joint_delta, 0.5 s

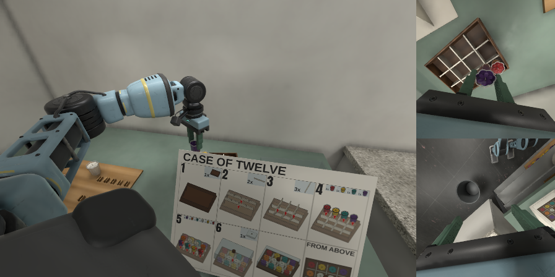R joints 119 74 -83 137 102 -98 64, 330 -303 189, 0 1 -100, 0 100 1, 110. L joints 111 65 -87 87 90 -93 15, 515 447 136, 0 -1 -100, 13 99 -1, 40. Torso joints 444. Base. Head 42 35. Camera 158 59 524, 61 55 -57, 67 -74 0

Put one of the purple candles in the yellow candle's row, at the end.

R499500500501500501501500 L505265496243485507507492 B500500500
